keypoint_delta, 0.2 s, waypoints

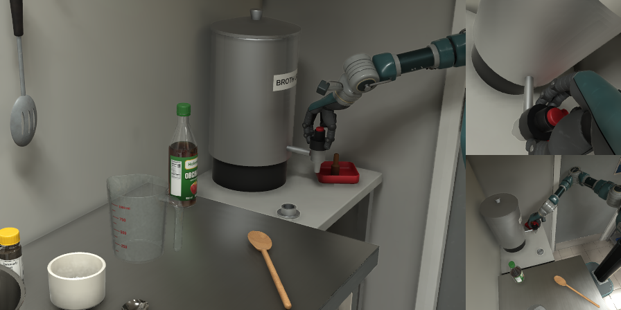R 239 631 1835, 0 100 -1, -59 0 81, 39, tips 15 20 124, 24 74 125, 6 74 125, -9 40 61, -21 39 55. Base. Camera 776, 1 35 94, 100 -3 0

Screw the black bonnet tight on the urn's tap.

R500501500469499504529499497t502516497i499491498m500492498r499500497l500500498 B500500500
